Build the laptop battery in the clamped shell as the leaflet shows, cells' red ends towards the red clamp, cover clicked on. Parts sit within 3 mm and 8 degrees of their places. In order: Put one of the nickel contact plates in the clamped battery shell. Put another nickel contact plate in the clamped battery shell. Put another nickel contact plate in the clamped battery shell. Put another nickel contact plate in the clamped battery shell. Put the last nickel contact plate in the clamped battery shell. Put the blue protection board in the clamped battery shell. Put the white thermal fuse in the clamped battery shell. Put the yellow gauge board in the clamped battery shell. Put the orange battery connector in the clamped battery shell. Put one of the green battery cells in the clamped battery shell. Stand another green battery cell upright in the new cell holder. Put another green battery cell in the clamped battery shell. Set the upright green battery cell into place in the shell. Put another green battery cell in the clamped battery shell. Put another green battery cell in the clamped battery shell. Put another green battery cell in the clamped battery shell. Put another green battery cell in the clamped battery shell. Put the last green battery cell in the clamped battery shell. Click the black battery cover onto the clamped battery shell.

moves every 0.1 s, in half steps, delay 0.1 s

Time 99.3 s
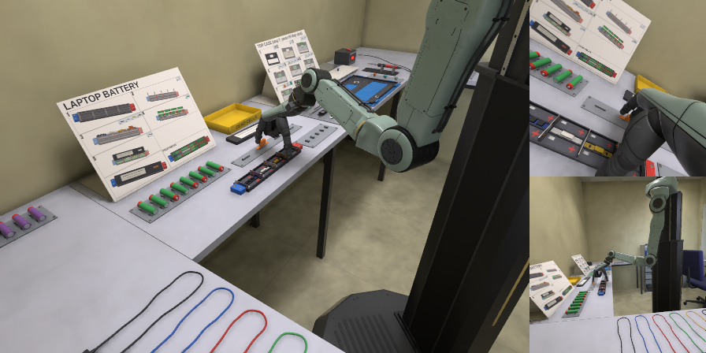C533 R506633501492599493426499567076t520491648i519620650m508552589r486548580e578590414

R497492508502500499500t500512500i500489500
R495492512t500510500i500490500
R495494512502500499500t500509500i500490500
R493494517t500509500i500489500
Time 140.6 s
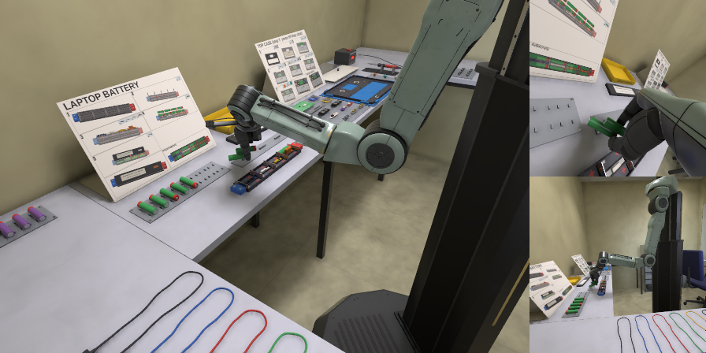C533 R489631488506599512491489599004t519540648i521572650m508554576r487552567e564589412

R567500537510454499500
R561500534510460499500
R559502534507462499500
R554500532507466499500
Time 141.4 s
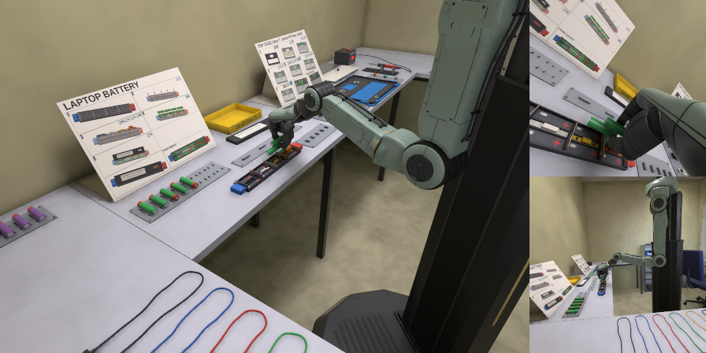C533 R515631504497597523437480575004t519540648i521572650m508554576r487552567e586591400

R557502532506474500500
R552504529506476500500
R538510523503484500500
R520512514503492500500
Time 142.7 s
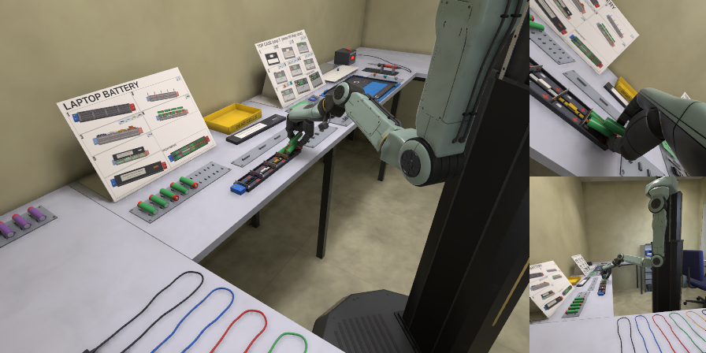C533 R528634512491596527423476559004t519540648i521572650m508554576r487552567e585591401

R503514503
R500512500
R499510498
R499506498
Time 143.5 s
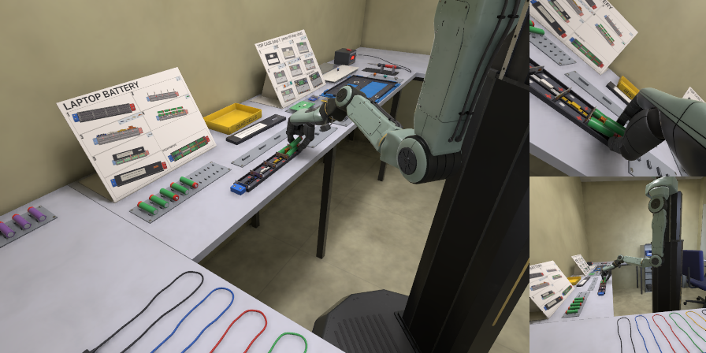C533 R528638512485597521423476559004t519540648i521572650m508554576r487552567e584591403

hold
hold
R498500501t503511497i502488496
Rt501505499i501495499
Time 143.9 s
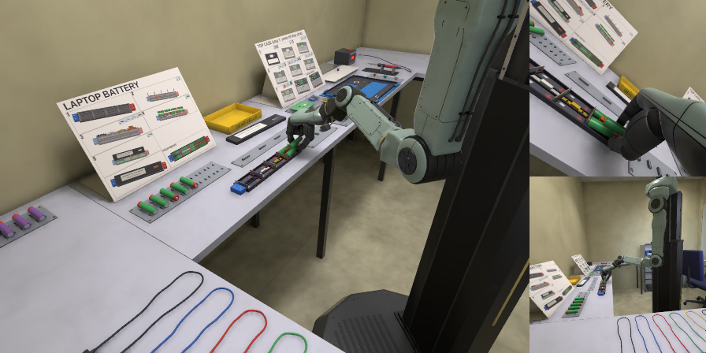C533 R528638512486597521423476559004t519540648i521572650m508554576r487552567e585591403

Rt499500500i500501500
Rt499500500
Rt500499500i500501500
hold
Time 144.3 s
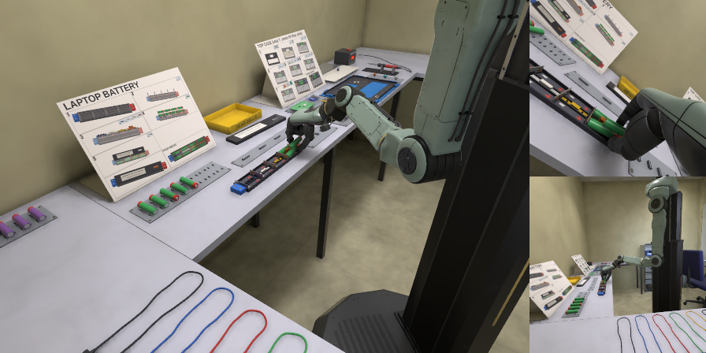C533 R527638512486597521423476559006t519539648i521573650m508554576r487552567e584591403

Rt500498500i499502500
hold
Ri499502500m500499502r500499502
Rm500498505r500498506
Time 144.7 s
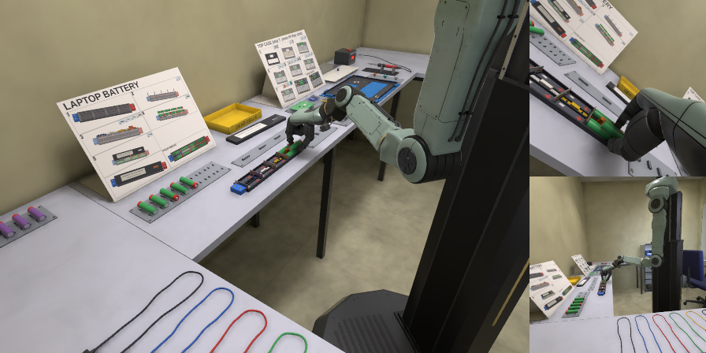C533 R527638512485597521423476559008t519537648i521575650m508554576r487552567e584591403

Rt501500500i500501500m500497506r500497508
Rt501498500i500502499m500499508r500498508
R499496498
R499494498i500501500m499501505r500500503
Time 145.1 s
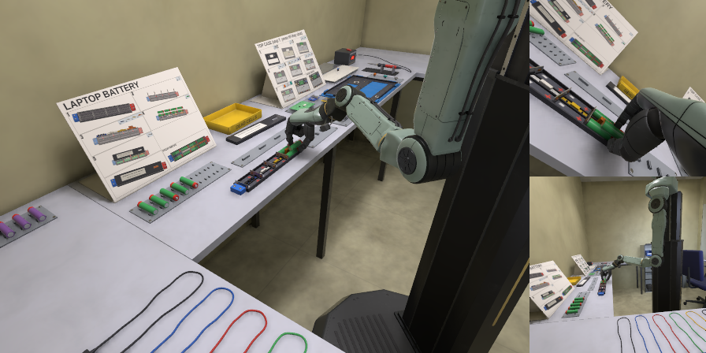C533 R527638512485597521423476559008t519536648i521576650m509551583r487549576e584591403

R500492497r500500502
Rm500500503
Rm500501502
hold
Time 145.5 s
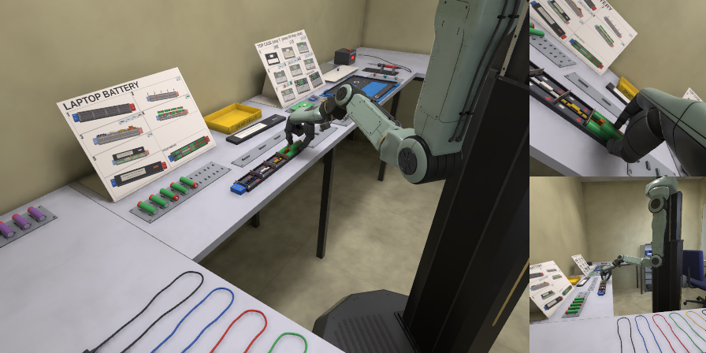C533 R527637512486597521423476559011t520535648i521578650m508552587r487549579e585591403

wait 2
Rt500502500i500497500
Rt500504500i500495500
Ri500495500
Rt500504500i501494500
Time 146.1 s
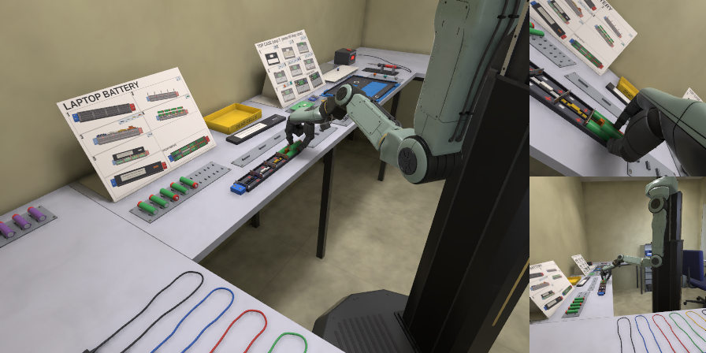C533 R527637512485597521423476559008t520537648i521575650m508553589r487549579e585591403

Rt500499500i500498500
Rt500504499i501494498m500500499r500500499
R499500498t501510497i502489496m500500496r500500496
Rt501514496i502487496
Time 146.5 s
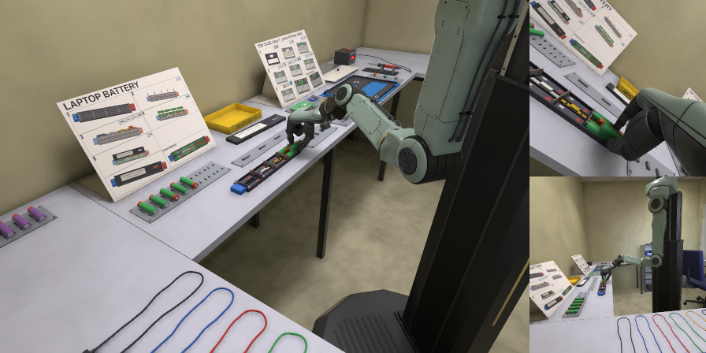C533 R527637512485597521423476559006t520537649i521572650m508553589r487549579e585591403

R500494500i502489496m500500496r500500496
R500480500t502515496i502488496m500500496r500500497
R495472497497500497500m500500496r500500497
R480478489496500493500m500500496r500501497
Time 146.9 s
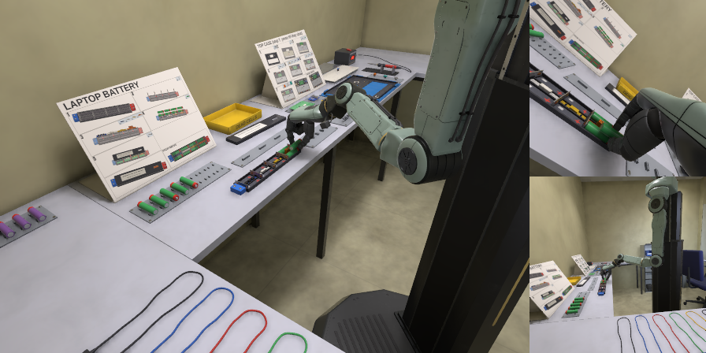C533 R527635512485597521423476559004t519538648i522570650m508553584r487549574e585591403

R459486477493500485500
R440492465486500475500m500500497r500501497
R429496461484500469500m500500497r500501497
R430500462485500471500
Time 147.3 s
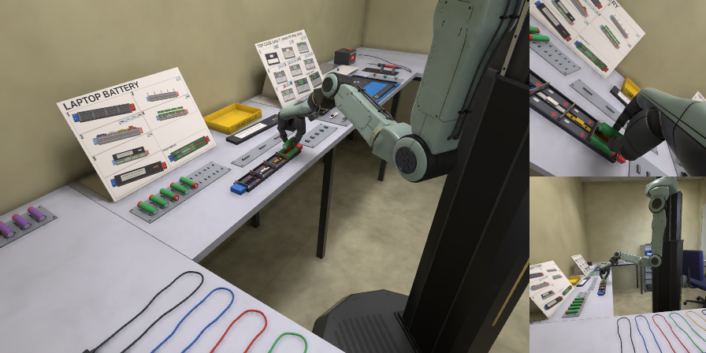C533 R519632506497599515421489561004t520539648i522571650m508553580r487550571e583591406

R437506464488500474500m500501497r500501498
R456514474491500481500
R477518486495500491500
R492514494
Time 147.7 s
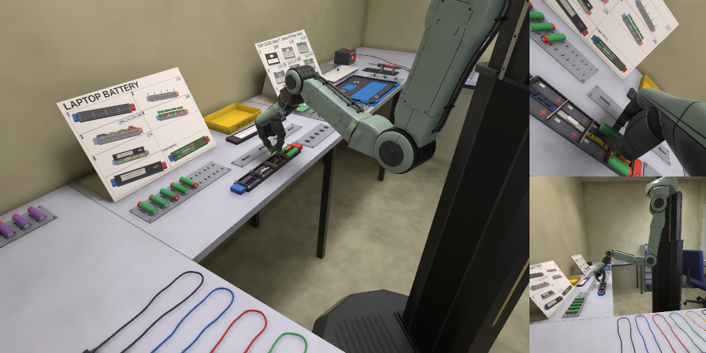C533 R508633499516598507421509561005t520539648i522571650m508554576r487551568e575590414

R497508497
R500504500498498501500
R500502500
R500500500500500500500
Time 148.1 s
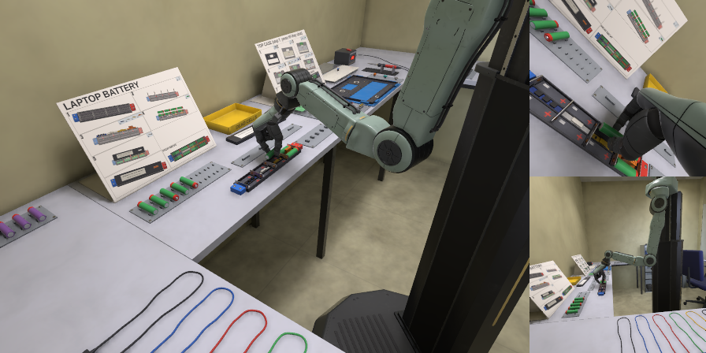C533 R506635498519598505421512561005t520539648i522571650m508554575r487551567e575590414

hold
hold
R498504501500506500500
R498510501500512500500
R498512501500508500500
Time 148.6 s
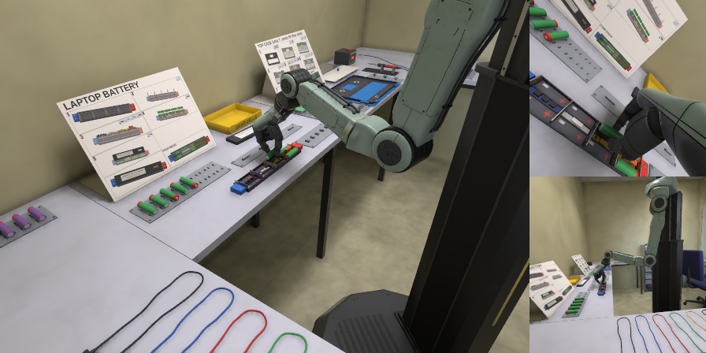C533 R506636498519598504423512562005t520539648i522571650m508554575r487551567e575590414

R500512500
R500510500
R499506498
R499504498
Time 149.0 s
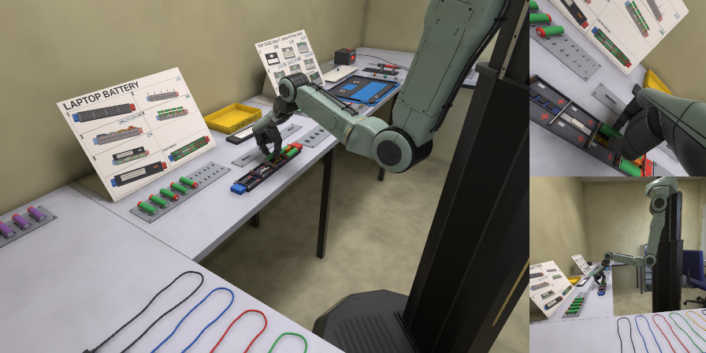C533 R506639498519598504425512565005t520539648i522571650m508554575r487551567e575590414

Rt503514496r500501500
R502502499
hold
hold
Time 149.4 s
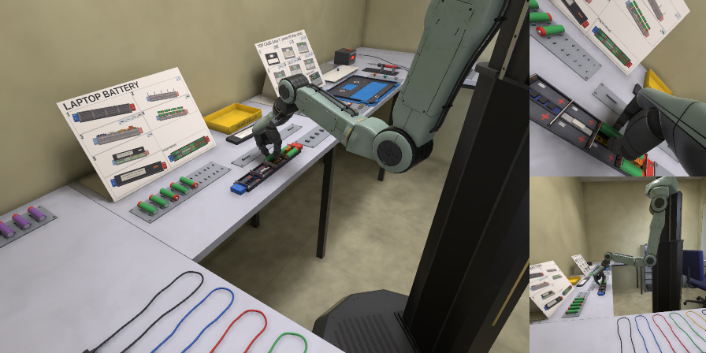C533 R506639498519598504425512565005t520539648i522571650m508554575r487552567e575590414

Rt502511497i501492498
Rt500504499i500497499
Rt500499500i500500499
Ri500500499
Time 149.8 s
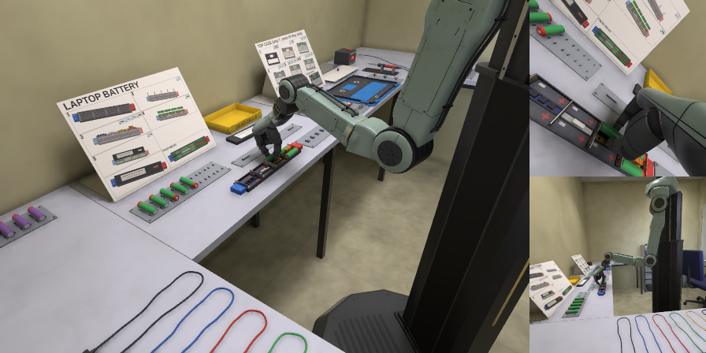C533 R506639498519598504425512565005t521539648i522571650m508554575r487552567e575590414

Rt500499500i500501500
hold
R500498500t500499500i500502501
R500486500i500502500
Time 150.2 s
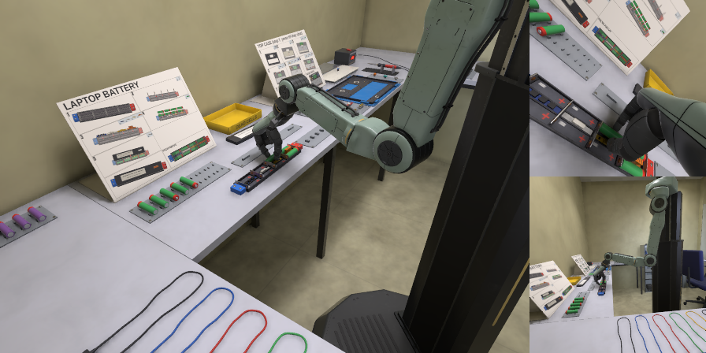C533 R506639498519598504425512565008t520537649i522573650m508554575r487552567e575590414

R496474498500502500500
R481472490500512503500i500502500m500500502r500498504
R465478480498522504500i499502500m500498508r500499506
R445484473498534504500t499500500m500499506r500499506
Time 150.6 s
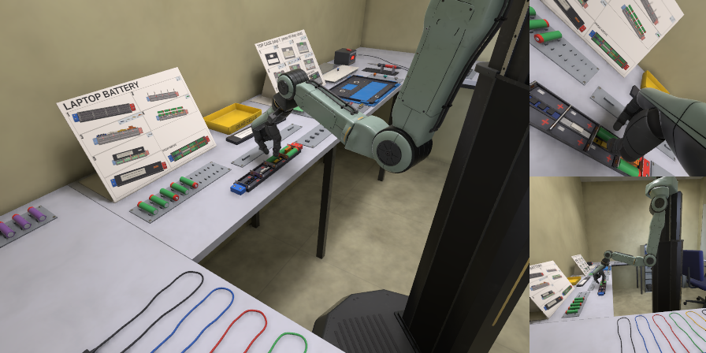C533 R505636497518598503426512566009t520536649i522574650m508554575r487552567e574590414

R430492465498544507500m500499509r500499506
R428496462499548508500r500498505
R435498464502548509500m500500506r500498505
R437498467502550509500
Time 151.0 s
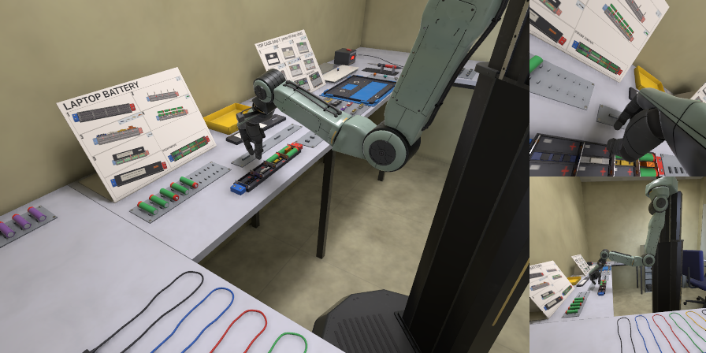C533 R490633489513599497452509587009t519536649i521576650m508552586r487549577e568589415

R437500464501552510500
R436500463502554509500
R435500464505554509500
R433498463505554509500
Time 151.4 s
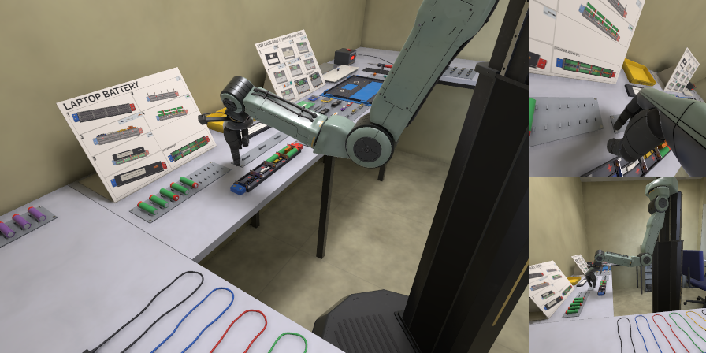C533 R475633481504600495490505599010t519536649i521576650m508552589r487548580e557586416

R432500461505556509500
R433500463505552506500
R436500466505546506500
R439500466505544506500
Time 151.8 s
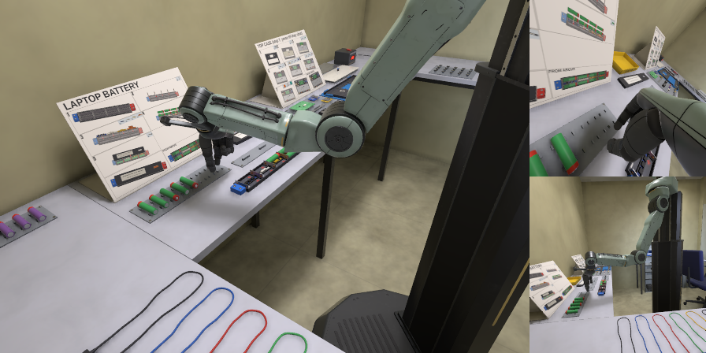C533 R460633472497600500531501595010t519536649i521576650m508552589r487548580e539579416

R444500469504536505500
R450500472503528503500
R459504477501524502500
R470508484501516502500
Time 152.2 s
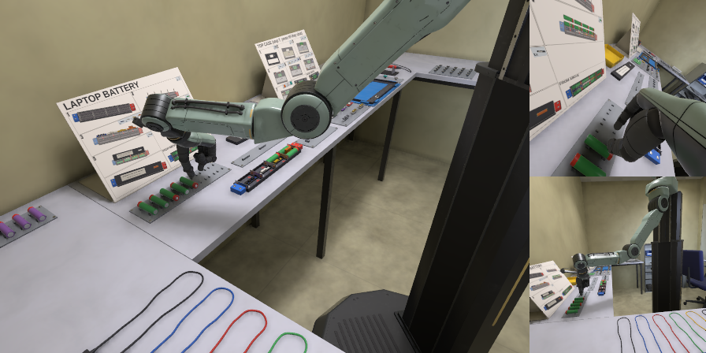C533 R447633465494600505557499582010t519536649i521576650m508552589r487548580e520567416

R482510489501508502500
R493508495
hold
hold
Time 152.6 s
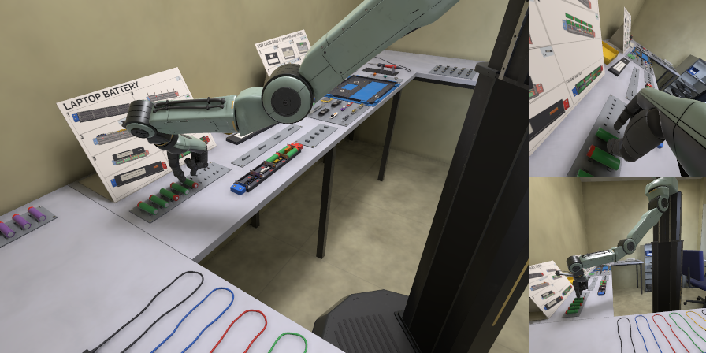C533 R443635463494600507563499577010t519536649i521576650m508552589r487548580e513560416

R500502500
hold
hold
hold
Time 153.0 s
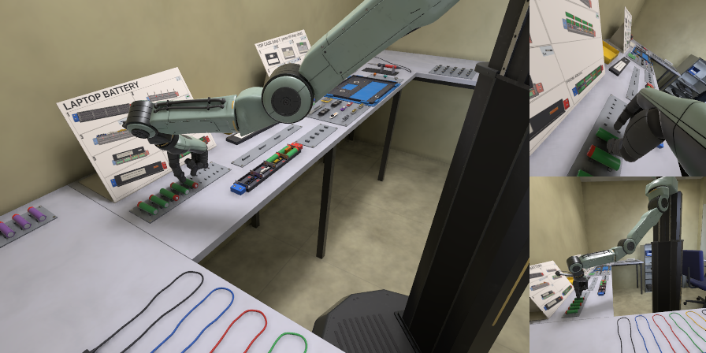C533 R443636463494600507563499577010t519536649i521576650m508552589r487548580e513560416

R500510500500502500500
R499520498
R499520498500502500500
R499516498
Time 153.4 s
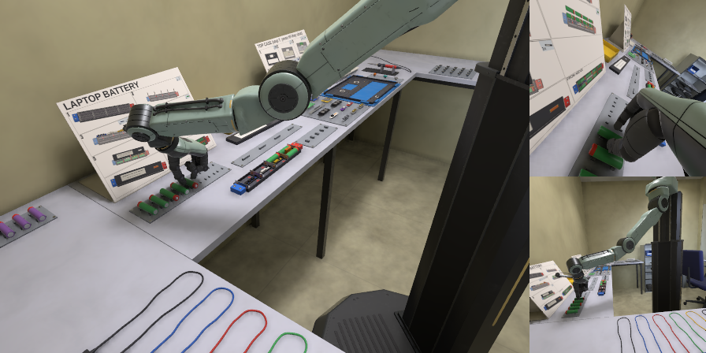C533 R443639463494600507564499577010t519536649i521576650m508552589r487548580e511558416

R500510500
R500508500
hold
hold
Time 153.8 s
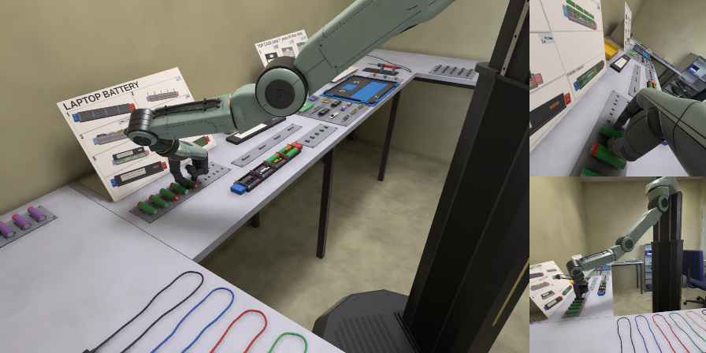C533 R443641463494600507564499577008t519538648i521576650m508552589r487548580e510557416

Rt500497500
Rt500497501
Rt500499501
Rt500503501i500496501
Rt500504500i500496500
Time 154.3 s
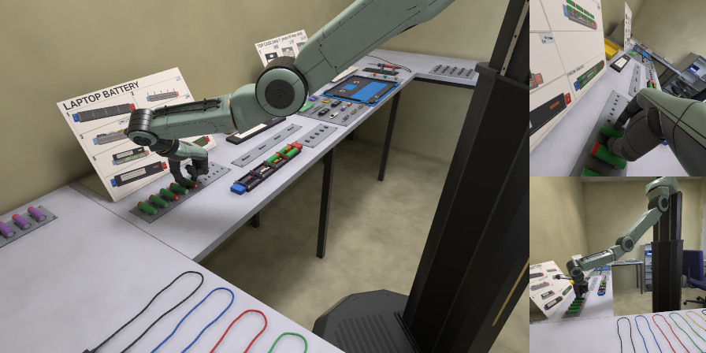C533 R443641463494600506564499577008t519538649i521576650m508552589r487548580e510557416

Rt500505500i500495500
Rt500503499
Rt501508497i502491497m500500498r500500498
Rt501513495i502486495m500500496r500500496
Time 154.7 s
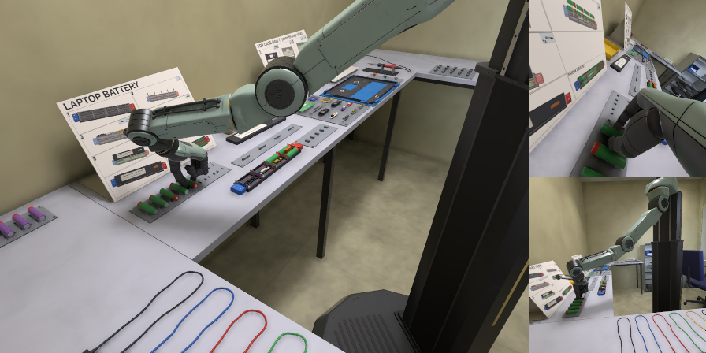C533 R443641463494600507564499577004t519540649i521574651m508552589r487548580e510557416

Rt501515495i502485495
R500498500m500500496r500500496
R502484499m500500496r500500497
R503470500t502514496m500500496r500500497
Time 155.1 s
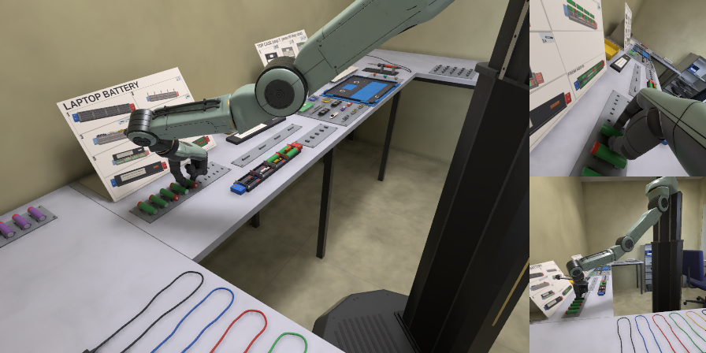C533 R443641463494600507564499577003t519541648i521572650m508553585r487548575e510557416

R510468505500492497500m500500496r500501497
R520472511500486497500
R532478512500482500500i502487496m500500496r500501497
R540484516502476499500
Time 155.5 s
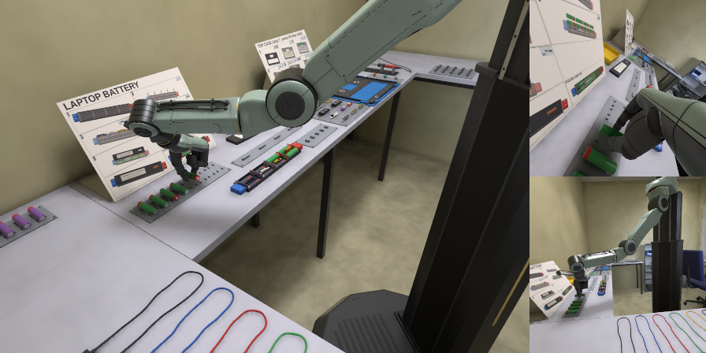C533 R444635463495600506561498579003t519540648i521572650m508553580r487549572e516564415

R550492521503472497500m500501497r500501497
R551496522502472499500
R555496524502468499500
R562498526503460497500r500502499
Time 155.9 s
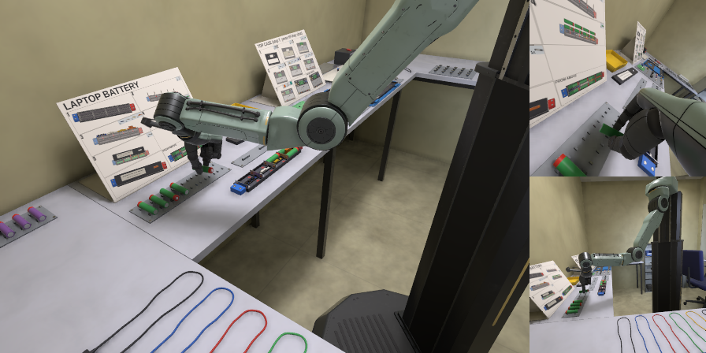C533 R455632468494600506543497590003t519541648i521572650m508554576r487550568e533576414

R569502528503454497500
R573502529503450497500
R577500531506446498500
R580500531506444498500
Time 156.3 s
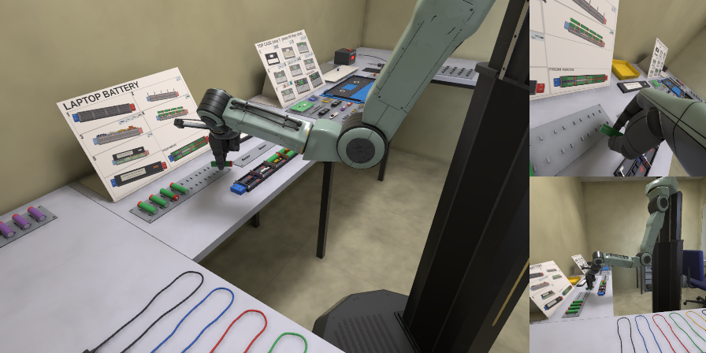C533 R470631474494600505509495599003t519541648i521572650m508554576r487552567e555586412

R573500529504448499500
R566500527504452499500
R563502524504454499500
R561502524504460502500
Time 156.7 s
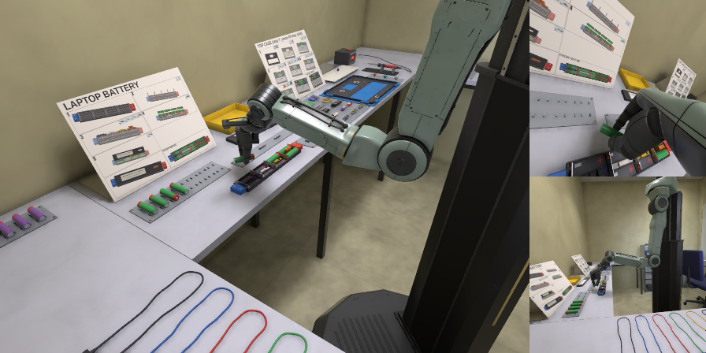C533 R486631481494600506468493595003t519541648i521572650m508554576r487552567e576591407

R558500524504464502500
R557500522504464499500
R557502522504464499500
R561506524503468500500
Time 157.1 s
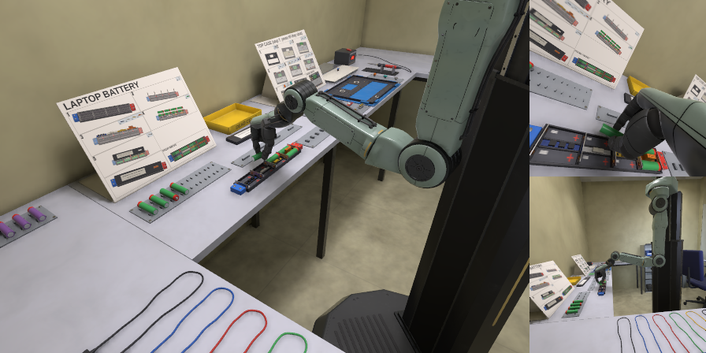C533 R499631486491599506441490580003t519541648i521572650m508554576r487552567e585591401

R562508526503470500500
R547512520503476500500
R529518512501484502500
R515516505
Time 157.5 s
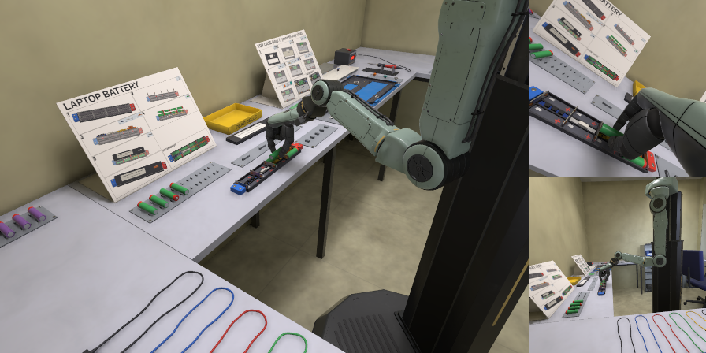C533 R511633492489599506425488565003t519541648i521572650m508554576r487552567e586591399

R504510502500498497500
R499504498500500497500
hold
hold
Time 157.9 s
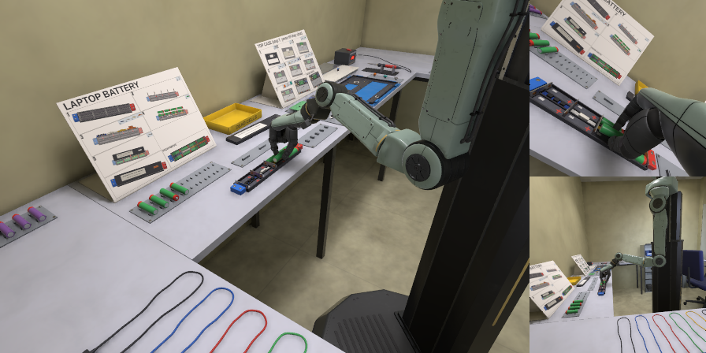C533 R513635492489599506423488562003t519541648i521572650m508554576r487552567e586591399

hold
hold
R502506499498502501500
R502510499498506501500
R502512499
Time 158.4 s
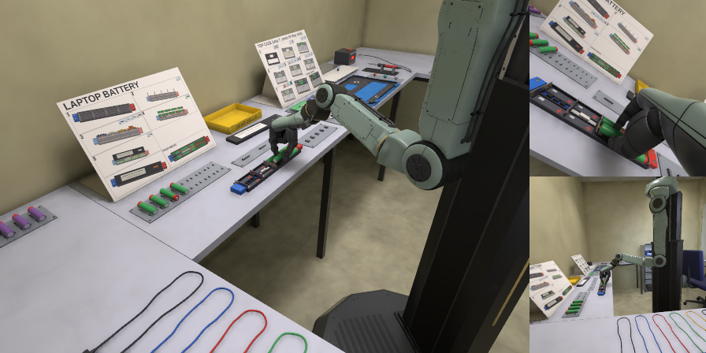C533 R513636492489599505424488564003t519541648i521572650m508554576r487552567e586591399

R500512500
R500510500
R500506500
R499504498t503514496
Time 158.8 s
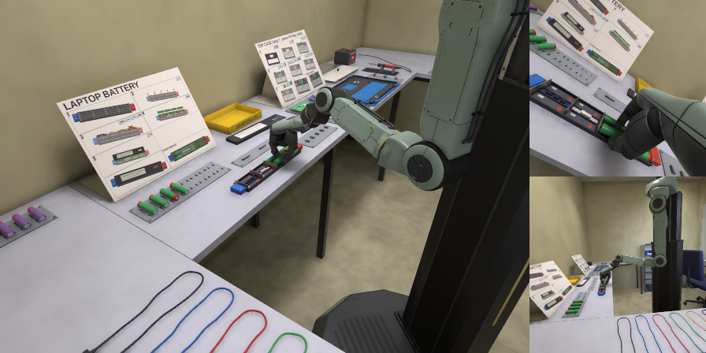C533 R513639492489599505425488564003t519541648i521572650m508554576r487552567e587591398

R499504498
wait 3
Rt501507498i501493498
R502500499t499500500i500499500
Rt500499500i500501500
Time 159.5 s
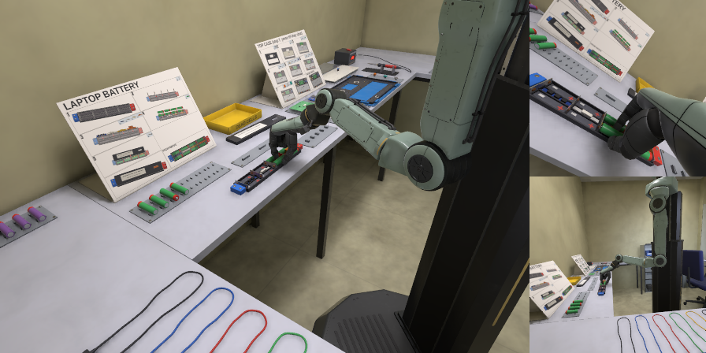C533 R513639492489599505425488564004t520541648i521572650m508554576r487552567e587591398

R500498500
R500484500t501500500i500501500
R496472498500498500500t501499500i500501500
R475472490500488500500t500498500i499502500m500500502r500499502
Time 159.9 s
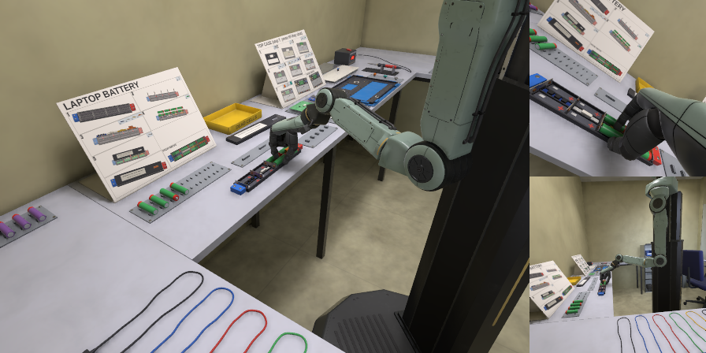C533 R513638492489599506425488565006t520539649i521574650m508554576r487552567e587591398

R449478478499476498500i500502500m500501505r500498506
R423486466497462497500m500499505
R402492458499446496500m499499509r500499506
R393498453499436496500t500499500r500499506
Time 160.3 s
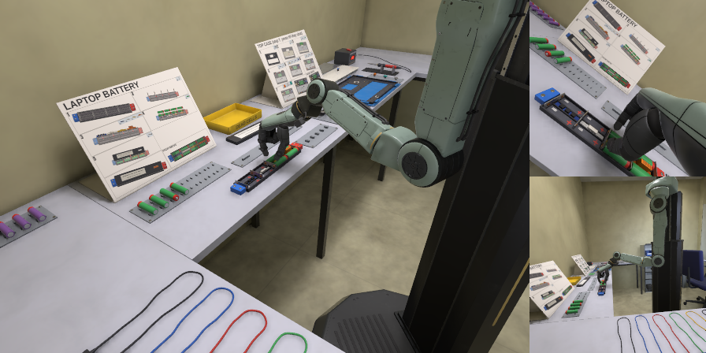C533 R503633487489599503414489550009t520537649i521576650m508554580r487550572e584591403

R390500452499432496500m500501504r500499506
R390498452499428496500m500500503r500499504
R393498453500426497500
R397498454500428497500
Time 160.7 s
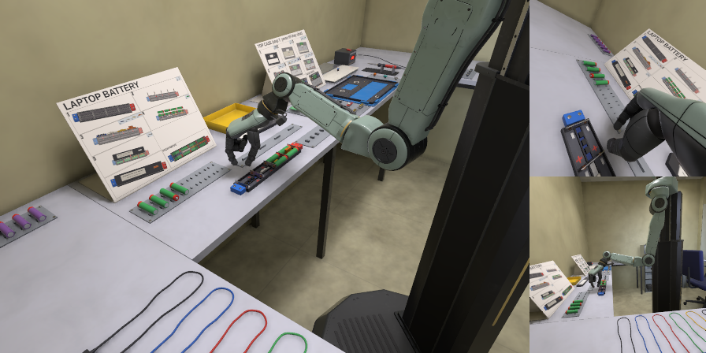C533 R479633476494600499400494501010t520536649i521576650m508553587r487549579e570589418

R401498456500432497500m500500501
R408498458502440499500m500500501
R415498460502448499500
R420498463500454500500
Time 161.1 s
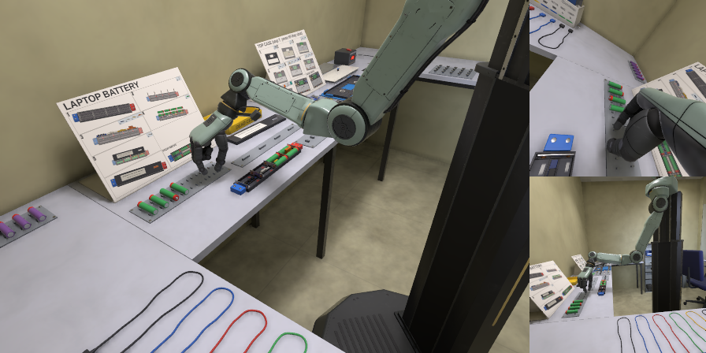C533 R457633466498600499413497451009t520536649i521576650m508553589r487549579e549580431

R426500466500462500500
R434504470502468499500
R451506477501478502500
R470508487501488502500
